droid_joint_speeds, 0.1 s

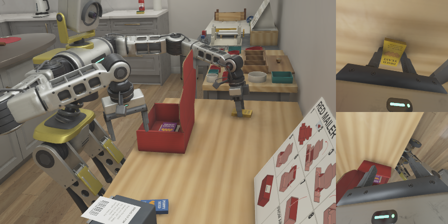R joints 92 82 -76 120 -72 96 -81, 337 -305 152, -1 21 -98, -84 -53 -11, 89. L joints 91 20 -108 48 -81 68 21, 635 195 16, 17 -1 -98, 10 99 1, 49. Torso joints 326. Base. Camera 678 -1076 570, -25 88 -40, 97 25 -5

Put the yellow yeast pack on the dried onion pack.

[0.00, 0.00, 0.00, 0.00, 0.00, 0.00, 0.00, 0.19, 0.25, 0.11, 0.04, 0.20, 0.04, 0.22, 0.06, 0.59, 0.001, 0.000, 0.000, 0.00]
